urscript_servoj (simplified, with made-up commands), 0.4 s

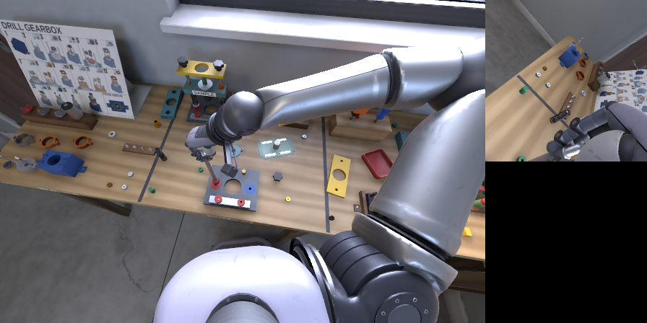R joints 123 37 66 131 91 37 -152, 349 65 198, 1 1 -100, 36 93 1, 3, tips 12 31 104, 20 44 106, 5 48 106, -8 36 47. Torso joints 814. Base. Head -6 63. Camera 114 -8 617, 45 -4 -89, -10 -99 0
servoj([2.1472, 0.6501, 1.1524, 2.2945, 1.5858, 0.6412, -2.6580])
rq_move(245)
set_thumb([0.012, 0.031, 0.104])
set_index([0.020, 0.044, 0.106])
set_middle([0.005, 0.048, 0.106])
set_ring([-0.008, 0.036, 0.047])
set_torso([0.814])
set_base([0.000, 0.000, 0.0000])
set_head([-0.1004, 1.0984])

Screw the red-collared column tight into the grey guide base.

servoj([2.1518, 0.6391, 1.1570, 2.2994, 1.5786, 0.6415, -2.6356])
rq_move(255)
set_thumb([0.012, 0.033, 0.104])
set_index([0.020, 0.043, 0.106])
set_middle([0.005, 0.045, 0.104])
set_ring([-0.008, 0.035, 0.051])
set_base([0.000, 0.000, -0.0001])
set_head([-0.0988, 1.0956])
